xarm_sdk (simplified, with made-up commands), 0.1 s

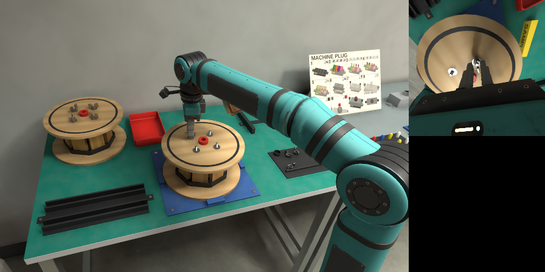R 662 14 171, 0 0 -100, 86 -51 0, 16. Camera 38 474 728, 61 -51 -60, -61 -79 5
arm.set_servo_cartesian([662.1, 14.4, 170.7, 179.8, 0.0, 59.3])
arm.set_gripper_position(126)

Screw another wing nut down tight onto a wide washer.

arm.set_servo_cartesian([655.3, -0.3, 200.4, 179.8, 0.0, 59.4])
